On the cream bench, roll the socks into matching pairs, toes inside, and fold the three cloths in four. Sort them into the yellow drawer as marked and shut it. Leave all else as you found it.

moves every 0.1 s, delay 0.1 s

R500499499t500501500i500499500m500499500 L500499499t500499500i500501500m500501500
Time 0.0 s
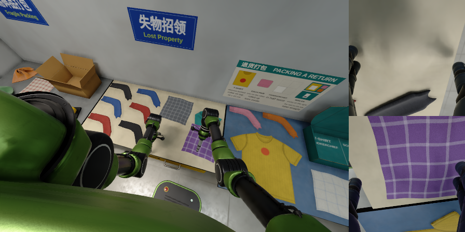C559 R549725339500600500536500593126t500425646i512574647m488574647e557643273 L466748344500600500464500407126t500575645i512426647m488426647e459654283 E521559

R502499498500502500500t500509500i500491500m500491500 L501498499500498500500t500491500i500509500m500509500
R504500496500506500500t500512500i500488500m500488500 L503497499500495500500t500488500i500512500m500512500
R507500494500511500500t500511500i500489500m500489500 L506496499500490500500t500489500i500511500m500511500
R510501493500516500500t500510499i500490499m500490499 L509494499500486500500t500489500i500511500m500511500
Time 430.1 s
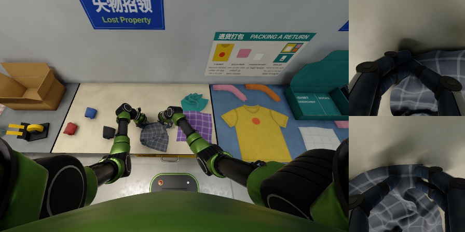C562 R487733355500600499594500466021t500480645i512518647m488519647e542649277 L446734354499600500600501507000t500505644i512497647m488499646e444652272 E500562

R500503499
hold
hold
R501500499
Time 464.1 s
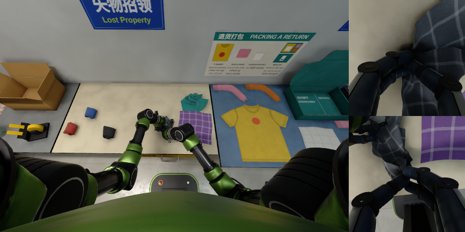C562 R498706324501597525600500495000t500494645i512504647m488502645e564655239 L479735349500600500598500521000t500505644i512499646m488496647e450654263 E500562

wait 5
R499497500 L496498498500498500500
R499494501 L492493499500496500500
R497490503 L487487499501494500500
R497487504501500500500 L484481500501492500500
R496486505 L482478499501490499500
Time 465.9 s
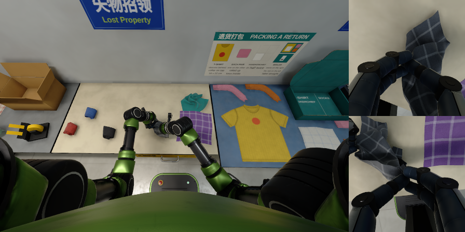C562 R495695329501596526600500495000t500494645i512504647m488502645e561655243 L464717348501600503588497547000t500505644i512498646m488496647e448655252 E500562

R496487504 L485476495501491499500
R497488504 L485475495501491500500
R497488504501500500500 L486475495501491500500
R497487505 L487475495501490500500
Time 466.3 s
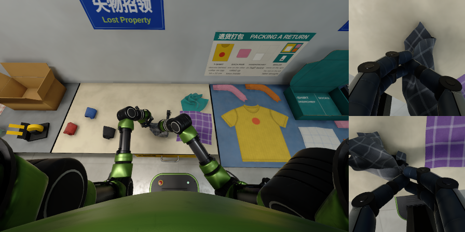C562 R493691330501596527600500495000t500494645i512504647m488502645e559655245 L458709347502600506582495556000t500505644i512498646m488496647e448655248 E500562

R497487505 L487474494501491500500
R497487505501500499500 L488474494501491500500
R497487504 L488474494501491499500
R496487504501500500500 L489474494501490499500
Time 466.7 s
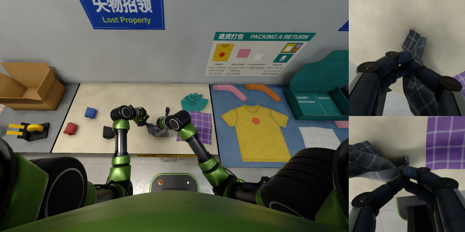C562 R492687333501596528600500495000t500494645i512504647m488502645e557655248 L454700346501600507576494565000t500505644i512498646m488497647e448655245 E500562

R497487504501500500500 L490473494501490500500
R497487505 L491473494501490500500
R497486505501500500500 L492472494501490500500
R496486505 L492472494501490500500
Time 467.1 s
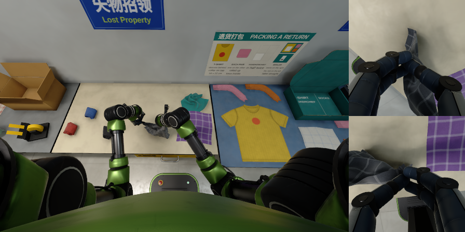C562 R491682334502596529600500495000t500494645i512504647m488502645e556655250 L450690344501600509567493574000t500505644i512498646m488497647e449655243 E500562

R496486505501500500500 L493472494501490499500
R496486505501500500500 L493472494501490499500
R497486505 L494473494501490499500
R497487504501500500500 L495477495501491500500
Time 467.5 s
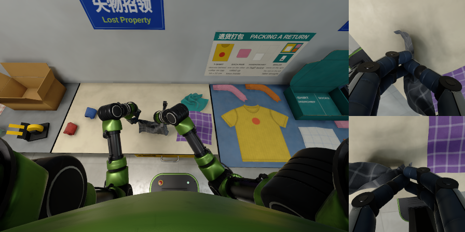C562 R490678337502595530600500495000t500494645i512504647m488502645e553655253 L447681342501599510557491581000t500505644i512498646m488497647e449655242 E500562

R498490503 L497482496501493500500
L499489497
hold
hold
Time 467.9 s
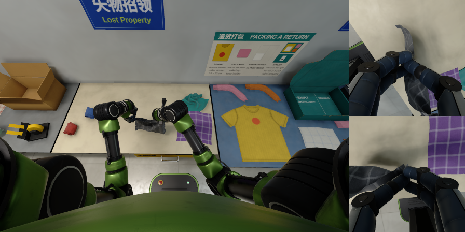C562 R489674338502595531600500495000t500494645i512504647m488502645e552655256 L445674341501599511550490586000t500505644i512498646m488497647e449655241 E500562

hold
hold
hold
hold
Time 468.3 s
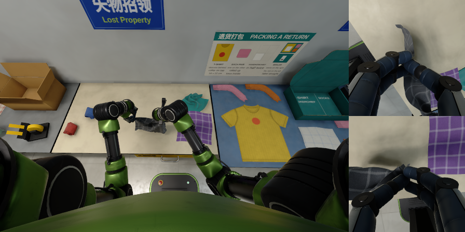C562 R488674338502595531600500495000t500494645i512504647m488502645e552655256 L445674341501599511550490586000t500505644i512498646m488497647e449655241 E500562

hold
hold
hold
hold
hold
hold
hold
hold
hold
hold
hold
hold
hold
hold
L500499499
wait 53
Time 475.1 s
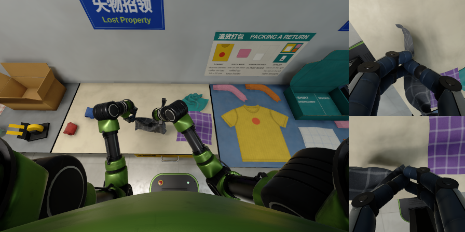C562 R489674338502595531600500495000t500494645i512504647m488502645e552655256 L445674341501599511550490586000t500505644i512498646m488497647e449655242 E500562

hold
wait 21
R501502501 L501502501500499500500
R502506504499500500500 L500506504499499500500
R504511508498500500500 L500511508498498500500
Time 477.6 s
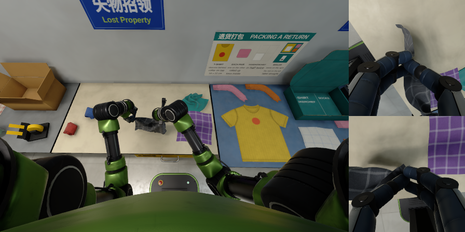C562 R489674338502595531600500495000t500494645i512504647m488502645e552655256 L445674341501599511550490586000t500505644i512498646m488497647e449655242 E500562

R504514510496500500500 L500515511
R504516512496500501500 L500516512498498500500
R505516513496500500500 L500516513498498500500
R504516514496500500500 L500516513498498501500
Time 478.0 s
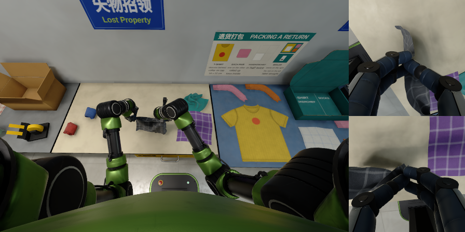C562 R490679342502596527600500495000t500494645i512504647m488502645e551654258 L445679345501600509548492587000t500505644i512498646m488497647e448655244 E500562

R504515514496500500500 L501516514
R503515515496500501500 L502515515499500501500
R503514516496500501500 L502514516498500501500
R503514516496500500500 L502514516
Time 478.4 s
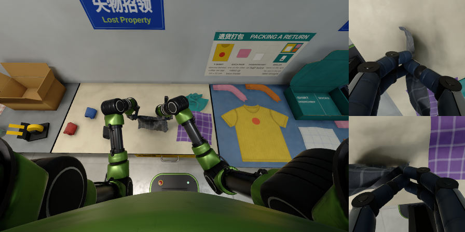C562 R491685347501598522600500495000t500494645i512504647m488502645e549654262 L445685350500600507547494588000t500505644i512498646m488497647e448655249 E500562

R503514516496500500500 L502513516498500501500
R502514517496500500500 L502514516
R502513516496500500500 L502513516499500501500
R502513517496500500500 L502514516499500501500
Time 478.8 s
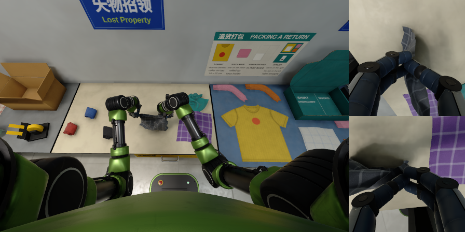C562 R492690353501599517600500495000t500494645i512504647m488502645e547652267 L446690356498600504547497588000t500505644i512498646m488497647e447655254 E500562

R502513516496500501500 L502513516499500501500
R502513516497500501500 L503513516498500501500
R503513517497500500500 L503513516
R503513517497500500500 L503513516498499501500
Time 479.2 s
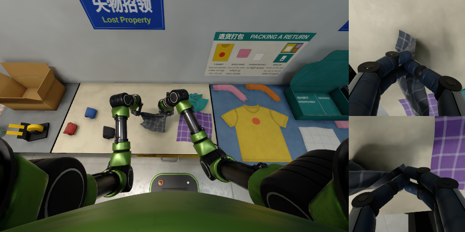C562 R492695359501599512600500495000t500494645i512504647m488502645e546650274 L446695362497600502547500588000t500505644i512498646m488497647e447654260 E500562

R502513517 L502513516
R502513517498500500500 L502512517499500501500
R502513517498500500500 L502512517499500501500
R502512517 L502512517498500502500
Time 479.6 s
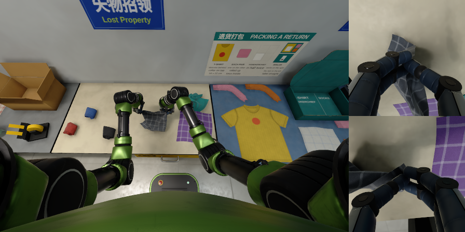C562 R493700365501600509600500495000t500494645i512504647m488502645e544648280 L447700368496600499547502588000t500505644i512498646m488497647e447653266 E500562

R503512516498500501500 L502513516
R503510514 L502510514499500501500
R502507510499500500500 L502508510
R501504505 L502503506
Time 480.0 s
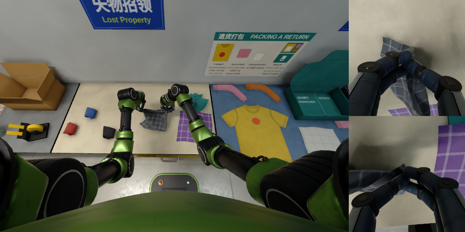C562 R494705371500600506600500495000t500494645i512504647m488502645e543645286 L448705373495600497547505588000t500505644i512498646m488497647e447652273 E500562

L501501501500500500500
hold
hold
hold
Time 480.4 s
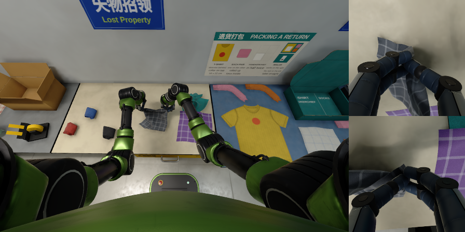C562 R494706373501600506600500495000t500494645i512504647m488502645e542644288 L448706375495600497547505588000t500505644i512498646m488497647e447651275 E500562

hold
hold
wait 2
R501495499 L501495500
R501490500501500500500 L501490501501500500500
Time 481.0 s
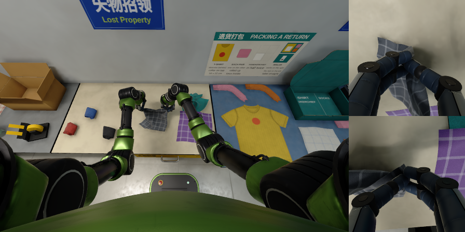C562 R494706373501600506600500495000t500494645i512504647m488502645e542644288 L448706375495600497547505588000t500505644i512498646m488497647e447651275 E500562

R501483502502500500500 L501483502502500499500
R501478503503500500500 L501478503502500499500
R501474503503500500500 L501475503502500499500
R501473503503500500500 L501473504503500499500
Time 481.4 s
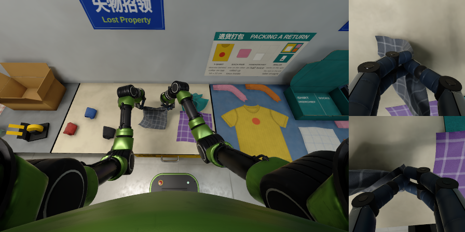C562 R494700374501600508600500495000t500494645i512504647m488502645e542644288 L448700376496600499547503588000t500505644i512498646m488497647e447651275 E500562

R501473503503500500500 L500474503503500498500
R501474504504500500500 L500474503503500498500
R501474503504500500500 L500474503503500498500
R500474502504500500500 L501473503
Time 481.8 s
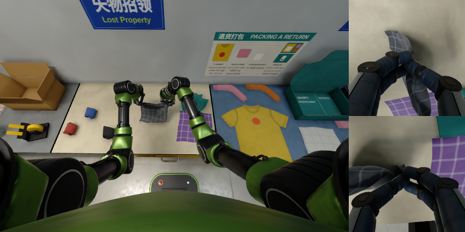C562 R494691376501599512600500495000t500494645i512504647m488502645e542644287 L448691378498600503547499588000t500505644i512498646m488497647e446651276 E500562

R500474501505500499500 L501473501502500499500
R501474499506500499500 L501473500502500499500
R501475496507500499500 L501475496502500499500
R500478492508500500500 L500478493503500498500
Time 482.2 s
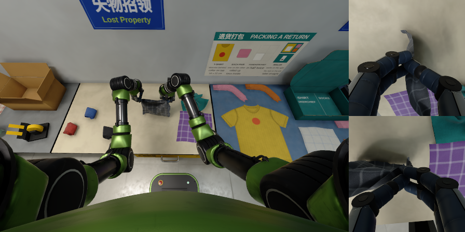C562 R494682376501598519600500495000t500494645i512504647m488502645e542645286 L448682379499600505547496588000t500505644i512498646m488497647e446650277 E500562

R500490486507500500500 L500490487
R499502481 L499502482502500499500
R499512479503500500500 L498512479502499499500
R498516479 L498515479502499499500
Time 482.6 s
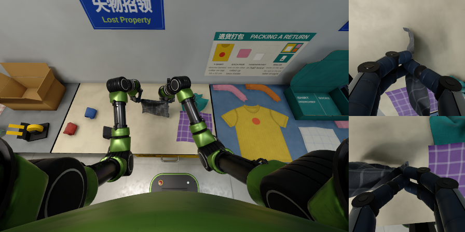C562 R494679372501597526600500495000t500494645i512504647m488502645e543647281 L448679375501600508547492588000t500505644i512498646m488497647e446651274 E500562

R499517480 L498517480502500499500
R499517480501500500500 L499517480502501499500
R499518481 L499518480
R498518481 L499518480501502499500
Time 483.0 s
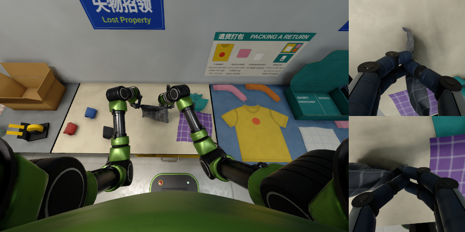C562 R493685365501596527600500495000t500494645i512504647m488502645e546650274 L447685368502599511547490588000t500505644i512498646m488497647e446654264 E500562

R499518481 L499518481501502499500
R499517482 L498517482
R500512487 L499512487501501500500
hold
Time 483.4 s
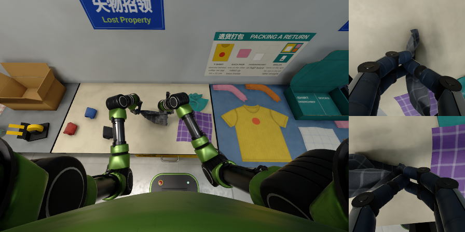C562 R492692359501596527600500495000t500494645i512504647m488502645e548652268 L446691362503599512548488587000t500505644i512498646m488497647e447655257 E500562

hold
hold
hold
R500499499
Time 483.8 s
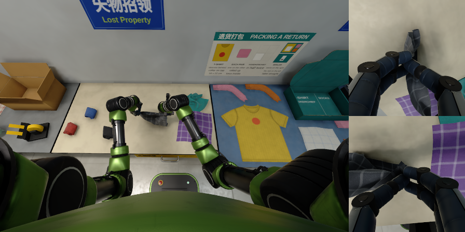C562 R492692358501596527600500495000t500494645i512504647m488502645e548653266 L446692361503599512549488586000t500505644i512498646m488497647e447655255 E500562

hold
R500500498 L501499498
R500505494 L500504494
R500511488 L499510488501501499500
R499516483 L499516483501502499500
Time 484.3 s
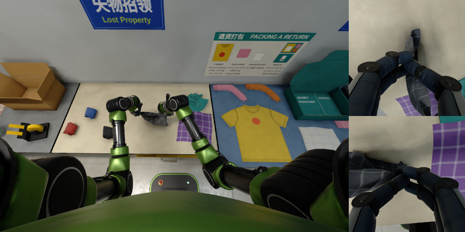C562 R492693357501596527600500495000t500494645i512504647m488502645e548653266 L446693360503599512549488586000t500505644i512498646m488497647e447655254 E500562

R499517481 L499518480502502499500
R499518480 L498518480502502499500
R499518481 L498518480
R499518481 L499518481501502499500
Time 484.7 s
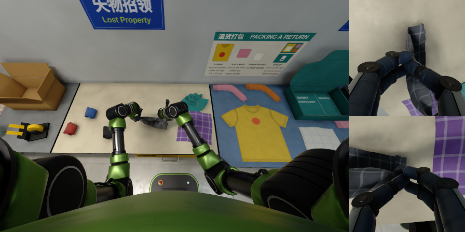C562 R491700351501596527600500495000t500494645i512504647m488502645e550654261 L446700354505599514551486585000t500504644i512498646m488497647e448655247 E500562

R498518482 L499518482
R498518481 L499518481501502499500
R499518481 L498518481502502500500
R499518481 L499518480502502500500
